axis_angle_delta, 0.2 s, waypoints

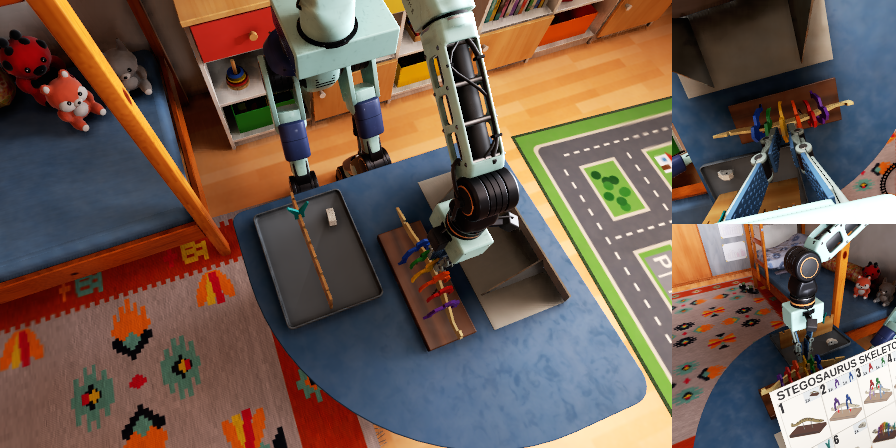R 645 19 172, 0 0 -100, 100 1 0, 15. Base. Camera 824 -275 949, -38 15 -91, 35 94 0

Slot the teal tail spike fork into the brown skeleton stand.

position: -3.6 -4.0 4.0; rotation: 0.57 -0.74 -0.36 0.6; gripper: 2.2
base: 0.0 0.0 0.0
